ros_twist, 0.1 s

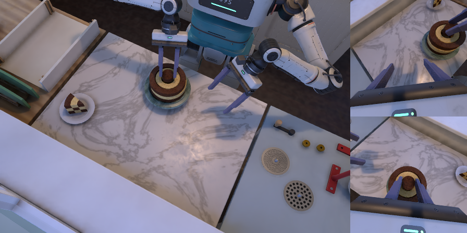R 416 -113 1016, 50 18 -84, 33 -94 0, 45. L 440 113 1015, 42 -37 -83, -65 -76 0, 105. Base. Camera 980 111 1914, -40 -13 -91, -39 92 4

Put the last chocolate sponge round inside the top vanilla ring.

right_twist: {linear: {x: 0.007, y: -0.005, z: -0.030}, angular: {x: 0.00, y: 0.00, z: 0.00}}
right_gripper: {position: 0.044}
left_twist: {linear: {x: 0.000, y: 0.000, z: 0.000}, angular: {x: 0.00, y: 0.00, z: 0.00}}
left_gripper: {position: 0.105}
cmd_vel: {linear: {x: 0.000, y: 0.000}, angular: {z: 0.00}}
